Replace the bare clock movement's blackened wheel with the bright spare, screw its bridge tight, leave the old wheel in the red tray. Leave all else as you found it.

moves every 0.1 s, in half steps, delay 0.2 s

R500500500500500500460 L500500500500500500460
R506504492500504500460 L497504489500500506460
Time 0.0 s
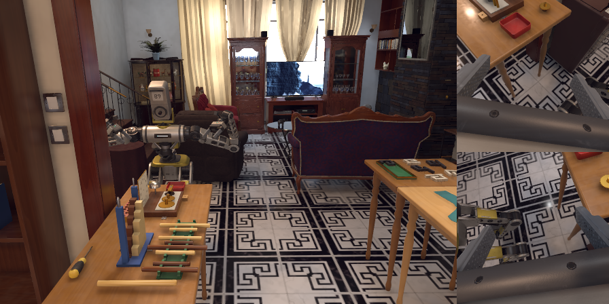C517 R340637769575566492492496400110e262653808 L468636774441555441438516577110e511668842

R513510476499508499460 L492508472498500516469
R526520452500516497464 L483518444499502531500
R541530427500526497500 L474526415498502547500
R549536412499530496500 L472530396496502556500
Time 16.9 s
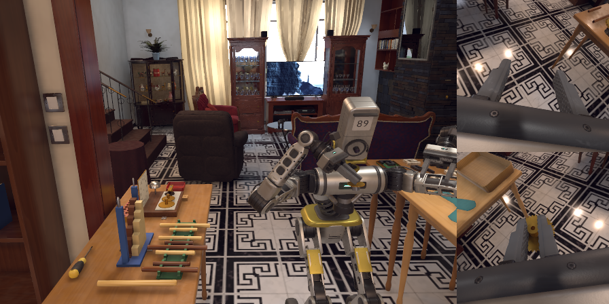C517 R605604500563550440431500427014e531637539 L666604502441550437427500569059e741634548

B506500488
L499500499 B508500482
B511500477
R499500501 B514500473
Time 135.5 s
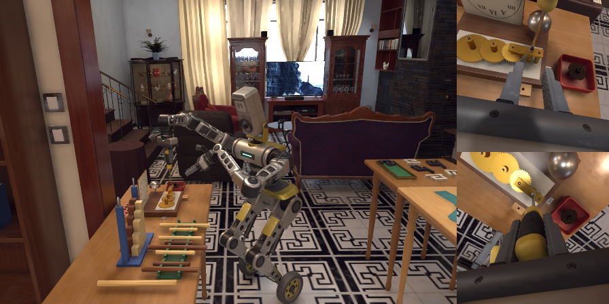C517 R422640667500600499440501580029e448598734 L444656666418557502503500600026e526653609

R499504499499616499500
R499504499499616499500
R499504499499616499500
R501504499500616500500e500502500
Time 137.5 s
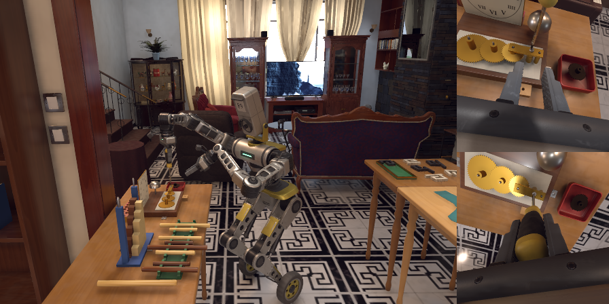C517 R422638667500600498433502574029e446601733 L444656666418557502503500600026e526653609

R500500500500386500500
R500498500500386500500
R501500501500384500500
R500500500500384500500e499506496
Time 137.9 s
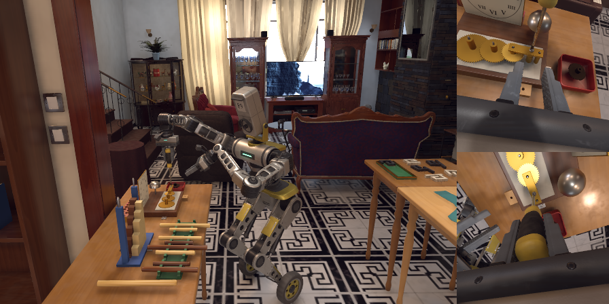C517 R422638667502600499400502497029e444604732 L444657666418557502503500600026e526653609

R499500501500386500500
R500500500500386500500
R500500500500384500500
R500500500500384500500
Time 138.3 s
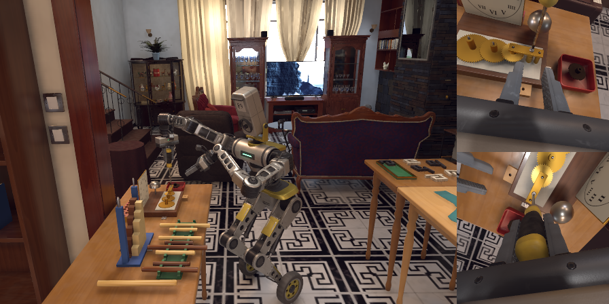C517 R422638667501600501438501421029e443606731 L444657666418557502503500600026e526653609

R500500500500384500500e503496500
R500504500500392500500
R501508499500434500500
R500514500500486500500
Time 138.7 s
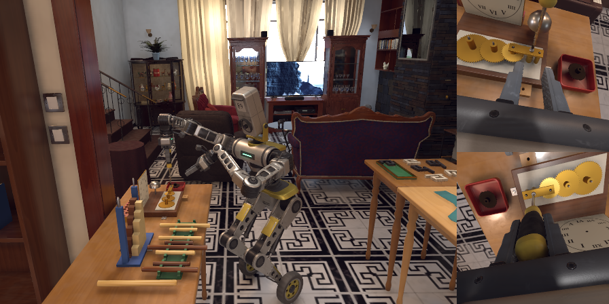C517 R422638667500600502521502402029e443607731 L444657666418557502503500600026e526653609

R500508500500546500500e503494506
R500504500500592500500e506488506
R500504500500612500500
R500504500500616500500
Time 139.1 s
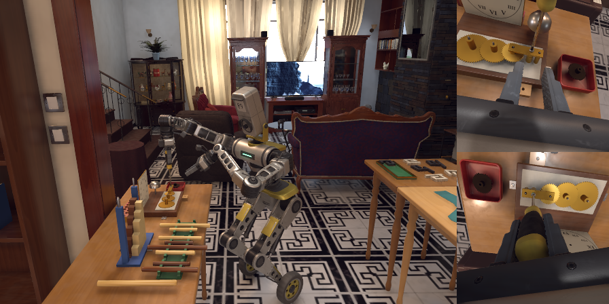C517 R422640667500600501515501401029e443606732 L444656666418557502503500600026e526653609

R500504500501618499500
R500504500500618497500
R500504500500618500500e508486506
R501504501500618500500
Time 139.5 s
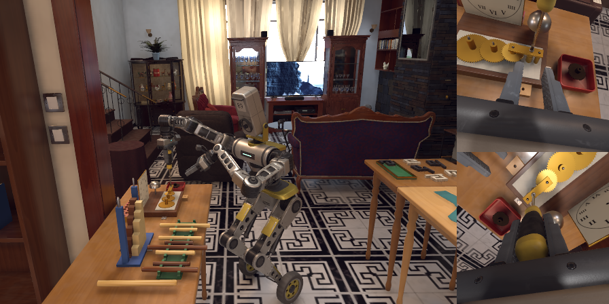C517 R422640667501600501434501425029e444604732 L444657666418557502503500600026e526653609

R501504499501618499500
R500504500500618497500
R501504499500616497500e511484503
R501504499499616499500
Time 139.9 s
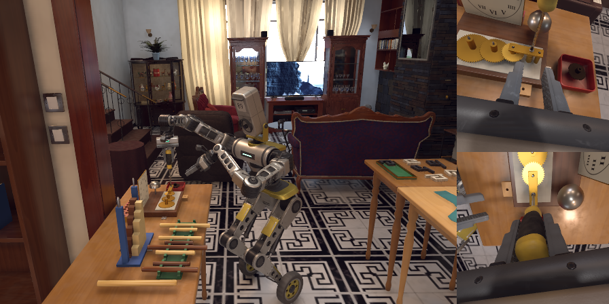C517 R422640667501600499400501504029e446601733 L444657666418557502503500600026e526653609

R501504499501618499500
R501504499500618497500
R501504499499616499500
R501504499500616500500
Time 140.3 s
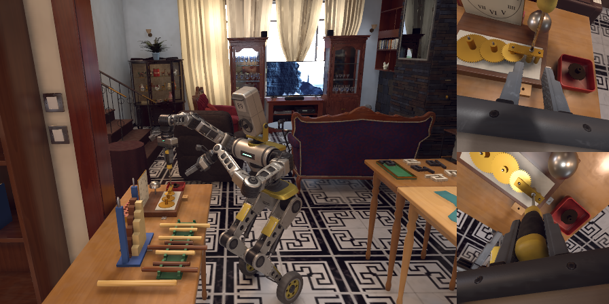C517 R422640667500600499440501580029e448598734 L444656666418557502503500600026e526653609

R500504497499616499500
R499504499499616499500
R500504500499618499500e504496499
R501504499500618500500
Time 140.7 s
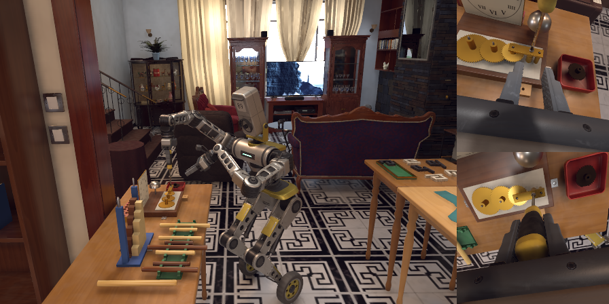C517 R422640667499600499524501597029e451595733 L444656666418557502503500600026e526653609

R500504500500616500500e499502499
R499504499500608500500
R499504499499568499500
R500504500500526500500
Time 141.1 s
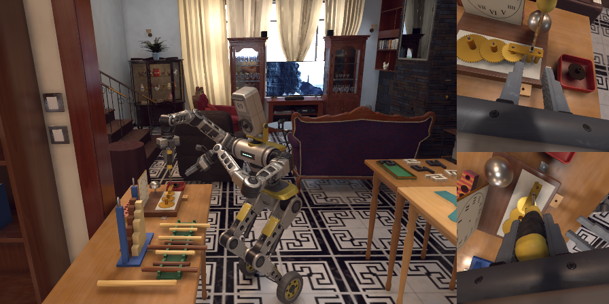C517 R422640667498600500590502544029e451595733 L444656666418557502503500600026e526653609

hold
hold
R499496499500492500500
R499490499500480500500
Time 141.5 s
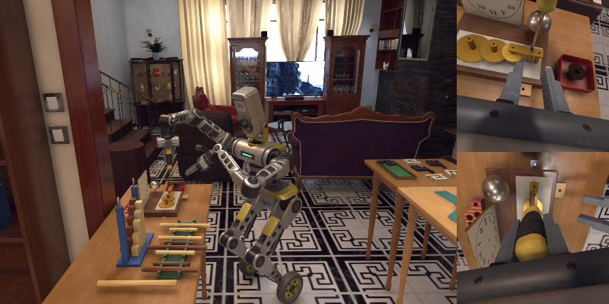C517 R422640667498600500597502524029e452594733 L444656666418557502503500600026e526653609

R500490500500444500500
R500494500500406500500
R499498499500388500500
R500498500500384500500
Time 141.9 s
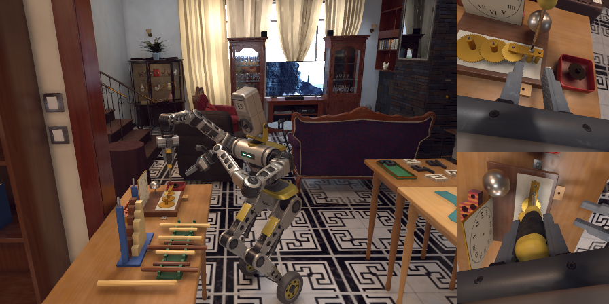C517 R422638667499600500585501553029e450596733 L444656666418557502503500600026e526653609

R501498499500384500500
R501500499500386500500
R500500500499386499500e490510504
R500500500499384499500
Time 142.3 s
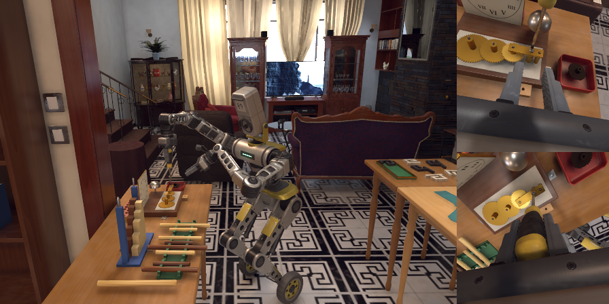C517 R422638667499600499514501599029e447600733 L444656666418557502503500600026e526653609

R500500500499384501500
R500502500499386501500
R500500500500386500500
R500498500500386500500
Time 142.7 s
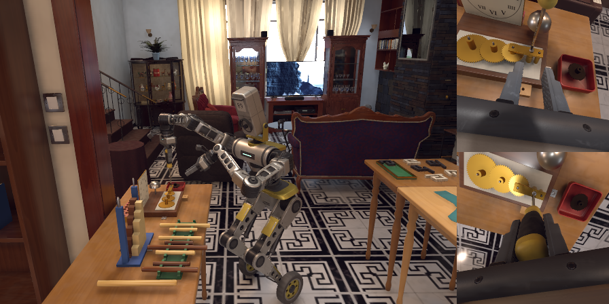C517 R422638667500600498433501574029e445602734 L444657666418557502503500600026e526653609

R501498499500384500500
R501500501500384500500e499506496
R500500500500384500500
R500500500500386500500
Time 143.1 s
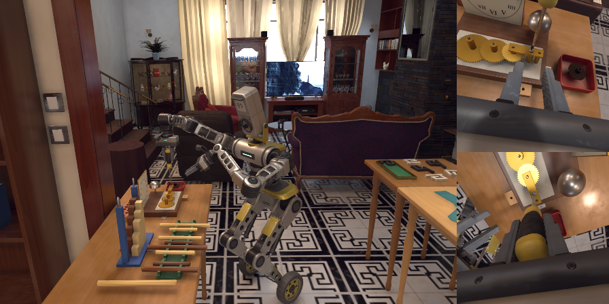C517 R422638667501600499400501496029e444605732 L444657666418557502503500600026e526653609

R500500500500386500500
R500500500500384500500
R500500500500384500500e499504499
R500500500500384500500e504494502
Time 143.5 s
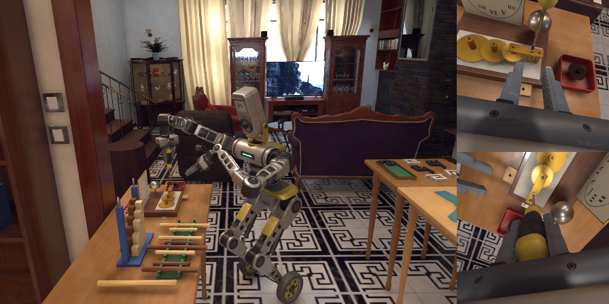C517 R422638667501600501439501421029e443607731 L444657666418557502503500600026e526653609

R500500500500384500500
R500502500500394500500
R500510500500434500500
R500512500500484500500
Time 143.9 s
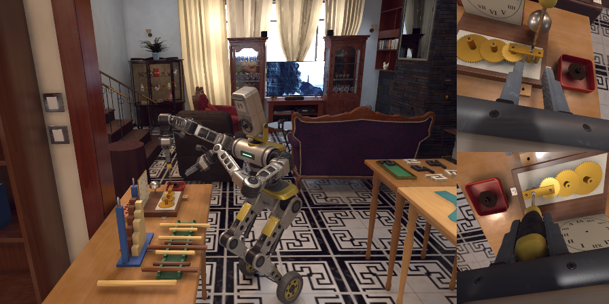C517 R422638667500600502521502402029e443608731 L444657666418557502503500600026e526653609

R500508500500544500500
R500506500500592500500e504490504
R500504500500612500500
R500504500501616499500
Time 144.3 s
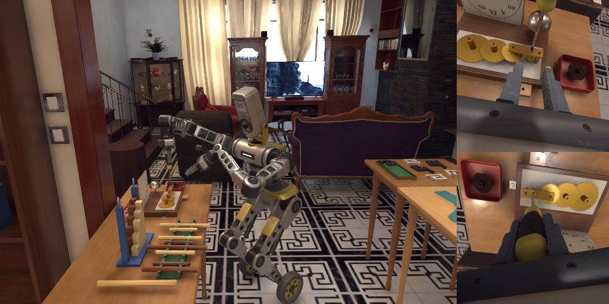C517 R422640667500600501516501401029e443607732 L444656666418557502503500600026e526653609

R500504500501616499500
R500504500501618499500
R503504500500618500500e507486507
R503504500500616500500
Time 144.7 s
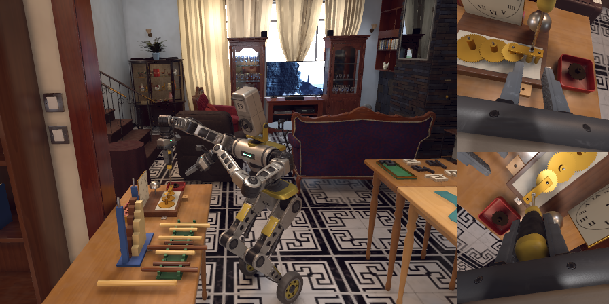C517 R422640667501600501435501424029e443606732 L444656666418557502503500600026e526653609

R501504499500616497500
R500504500500616497500
R501504499500616497500e510484504
R501504499499608499500
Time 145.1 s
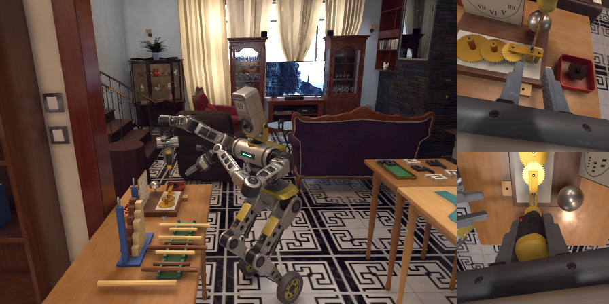C517 R422640667501600499400501501029e445603733 L444657666418557502503500600026e526653609

R501504499500568497500
R501504499500524497500
hold
hold
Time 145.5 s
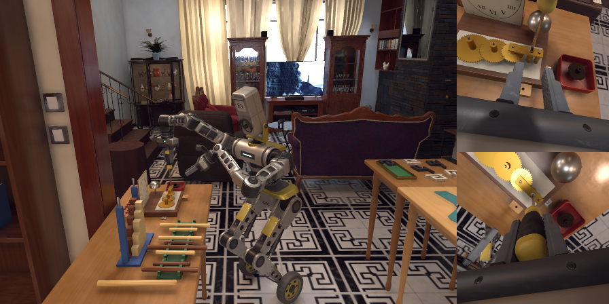C517 R422640667500600499419501559029e446601734 L444656666418557502503500600026e526653609

R501504499499542499500
R501504499499584499500
R501504499499598499500
R501504499499600499500
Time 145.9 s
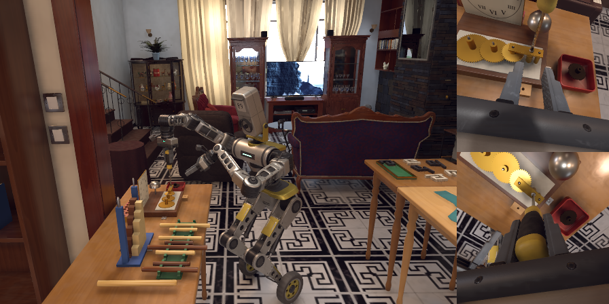C517 R422640667500600499434501575029e447600734 L444656666418557502503500600026e526653609

R500504497500602497500e514484497
R500504497500596497500
R500504497500560500500
R501504499499524499500
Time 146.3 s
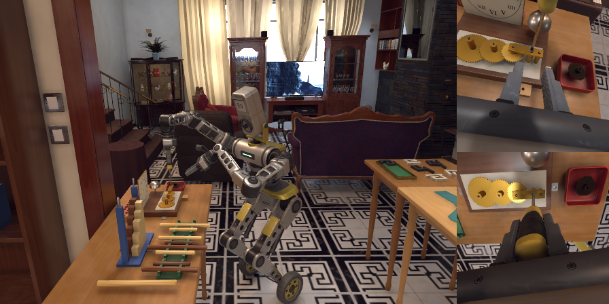C517 R422640667499600499502501600029e450596734 L444656666418557502503500600026e526653609

R499504499499508499500
hold
R500504497499510499500
R501504499499536499500
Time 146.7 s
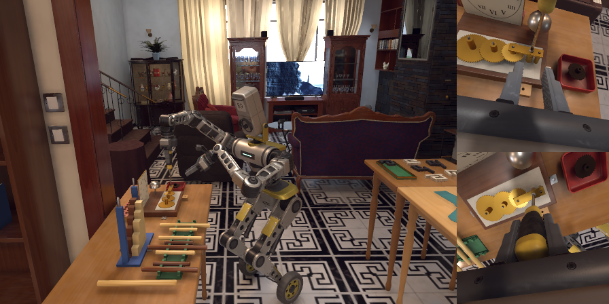C517 R422640667499600499518501598029e450596734 L444656666418557502503500600026e526653609

R501504499499564499500
R500504500500578500500e503498500
R499504499500576500500
R499504499499550499500
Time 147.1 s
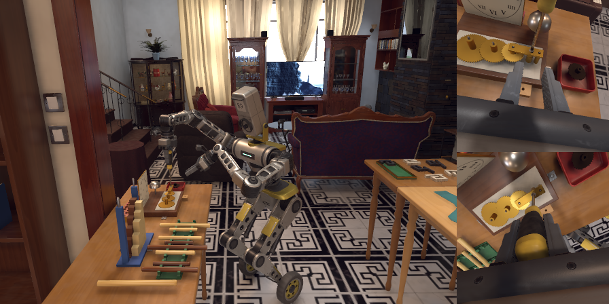C517 R422640667498600499547501588029e451595733 L444656666418557502503500600026e526653609

R499504499499524499500
hold
hold
R500504500499494499500 L512494489500504497534
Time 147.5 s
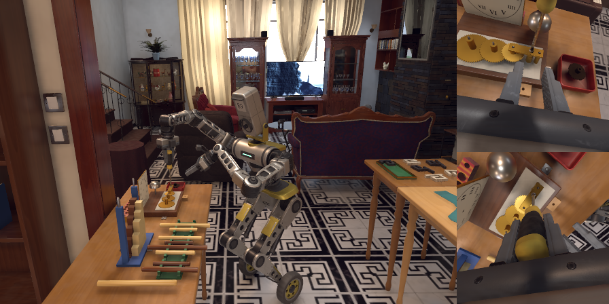C517 R422640667498600500568501573029e451595733 L444656666418557502503500600026e526653609

R500500500499482499500 L526486475499512496500
R499490499500484500500 L548476454499520496500
R501478499 L566466439497528494500
R507464496497494500500 L576462432499532493500
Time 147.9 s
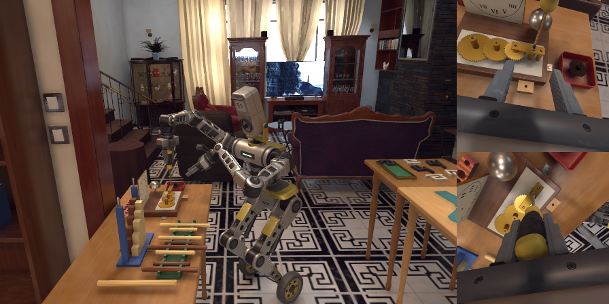C517 R422640667499600499562501578029e451595733 L448654663419558507509500600060e533652604

R517458492492486500500 L576460432497534491500
R547472480480466500500 L574460432497536491500
R577490468469448499500 L568454435496540490500
R591498462462438501500 L555446445496546487500
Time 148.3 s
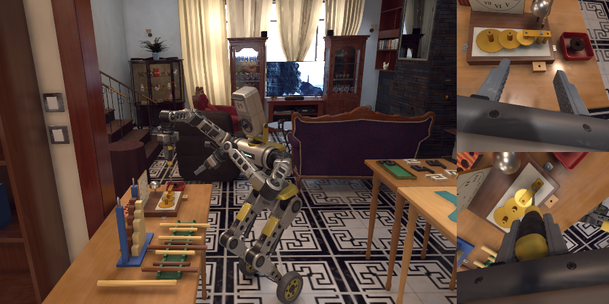C517 R425633666499600495555505584029e452593735 L465646648426563525532501595060e554650594

R596500461462434501500 L541436456496554487500
R598500461460432499500 L525426465495562486500
R600500460460432499500 L513426476496566484500
R596498464463436499500 L501456499496554487500
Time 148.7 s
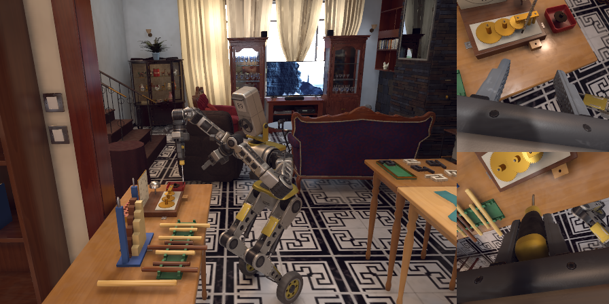C517 R446632657507595469511530595029e448595746 L476633636445569547565499576060e553643594

R588498468466442499500 L493492515497536491500e456472520
R567500475473456498500 L488514522499516496500e483486508
R541500485483472500500 L488522522499504499500e496500501
R519498493492486500500 L493516513e500504500
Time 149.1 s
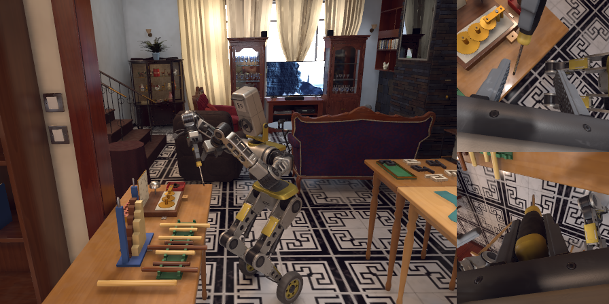C517 R466632650526584452470554579029e444601746 L476626636470574561587494549060e543636598

hold
R500500500
hold
L500502503
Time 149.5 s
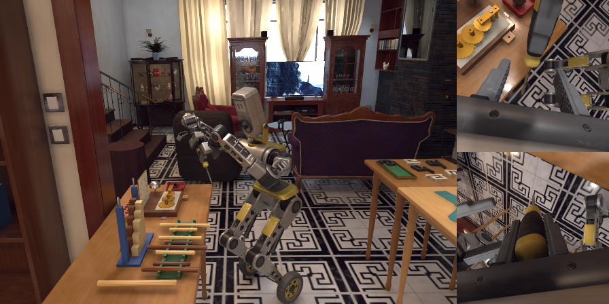C517 R469632649531581450463558572029e443602746 L475628639471574560587495549060e543636598

L496512510
L493524518
L488536528
L485544531499500501500
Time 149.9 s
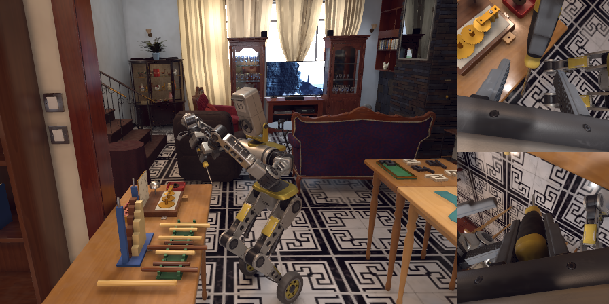C517 R470632649531581450463558572029e443602746 L474630640471574560587495549060e543638598

L487536527
L491524520
L496512510
hold
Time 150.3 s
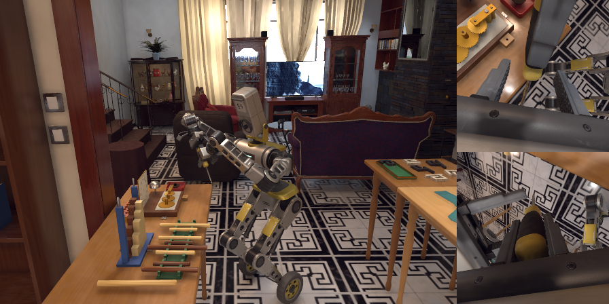C517 R469632649531581450463558572029e443602746 L472638646470575560587496549060e542642598

L500500500
L500500500500500500460
L500500500500500500460
L500500500500500500460
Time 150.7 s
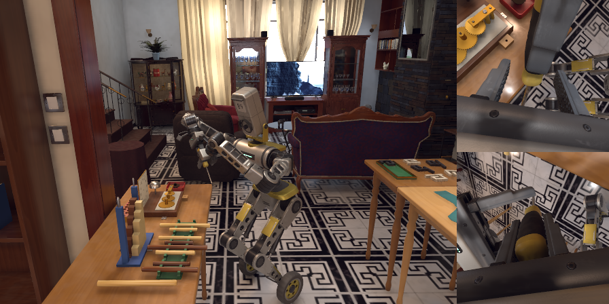C517 R469632649531581450463558572029e443602746 L471639647470575560587496549056e542642598

L501500501500500500473
hold
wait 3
R499500499500500500529
hold
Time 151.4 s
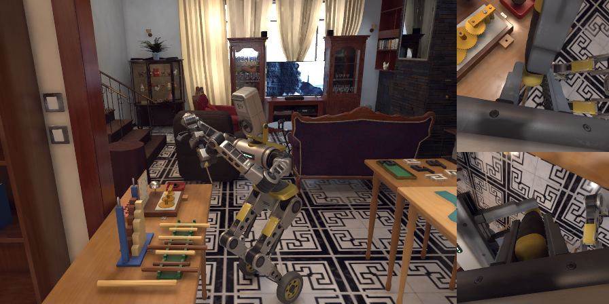C517 R470632649531581451463558572029e443602746 L471639647470574560587496549027e542643598

hold
hold
R497492506
R493476515
R482454528499500501500
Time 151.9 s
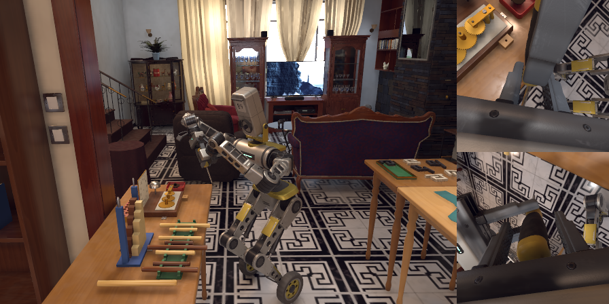C517 R469632649531581451463558572058e443602746 L471639647470575560587496549027e542643598

R471436542497498506500
R464434549491492517500 L502492493503494500500
R461446543481482535500e507486548 L507478482504482502500
R458462537475474552500 L519456465507466504500
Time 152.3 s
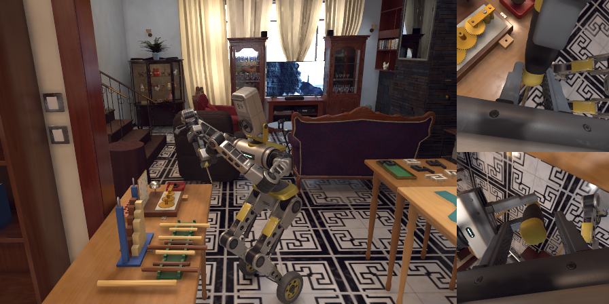C517 R464621656529581449460558571058e444600753 L471639647470574560587495549027e542643598

R457470536469470563500 L531434445511448506500
R457474533466468566500 L537422431515436505500
R458474532465468567500 L538418427515432505500
R460474530466470566500 L538418427515430505500
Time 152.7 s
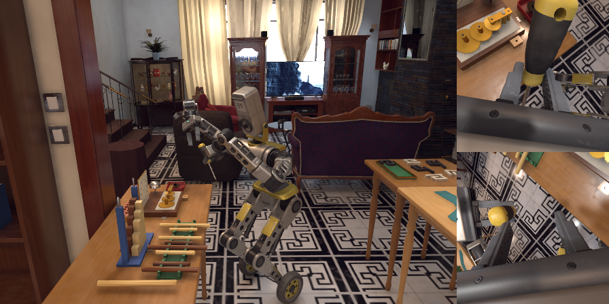C517 R455612664508576436426547547058e444602766 L476628637450569552568493573027e556638593

R461472532468470564500 L540416426517430506500
R470476526473474553500 L543416423517430506500
R478484518482482536500 L544418422515430505500
R489492508490490521500e504514521 L544420425514432506500
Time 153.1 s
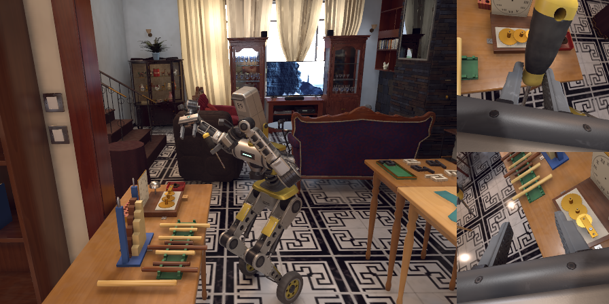C517 R446606671491557418403512519058e443611780 L485609621426561526522485596027e571630592

L544424427514434506500
L538436439513446505500
L526456458508462503500
L513478476504478502500
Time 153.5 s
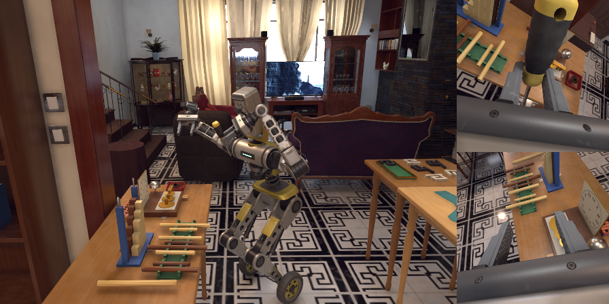C517 R444605673490550414401500512058e443613782 L495592605418557493473474593027e576621594

hold
R500500500
L499500501
hold
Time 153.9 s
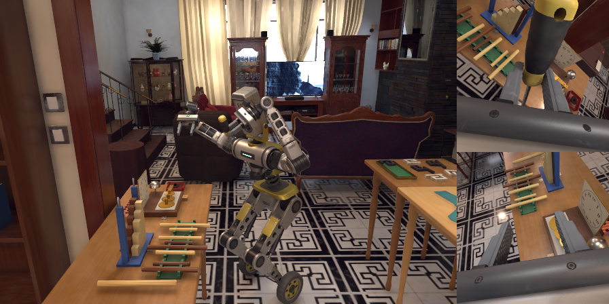C517 R444605673490550414401500512058e443613782 L498588600419556483461470587027e576619595

B498500503
B492500512
B484500524
L506498500 B475499536
B467499547
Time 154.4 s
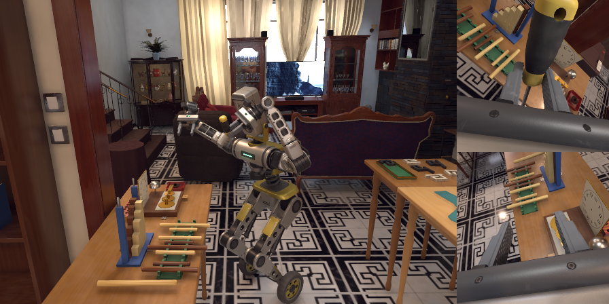C517 R447605671492550414400501510058e444613781 L502588601420557481459471586027e583619598

R503500500 B461498556
B456497564
L501498501500498500500 B452497570
L501498501 B450497574
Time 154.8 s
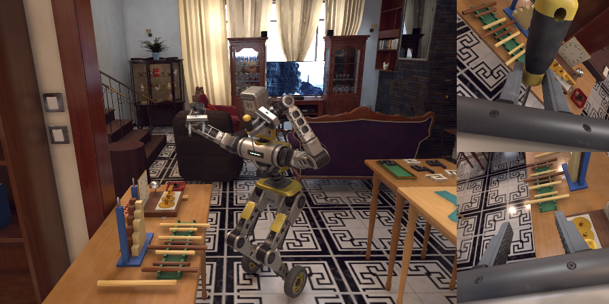C517 R467605666505550414400500494058e447613773 L532588605423556469447470579027e615619617

B449496575
L500500500 B449496574
B451497572
R500498500 B455497567
